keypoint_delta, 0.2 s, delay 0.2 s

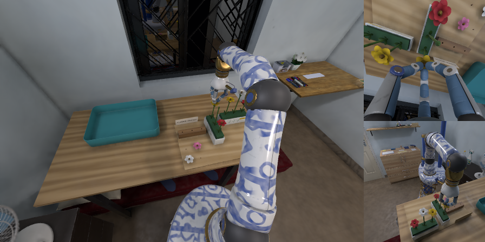R 183 491 585, 0 100 0, -100 0 -2, 6, tips 0 -11 146, 9 6 146, -10 6 147. Base. Camera 717, 0 75 66, 100 0 0

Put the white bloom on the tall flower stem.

R500491500504500501495500500t500500500i501500501m500500500 B500500500
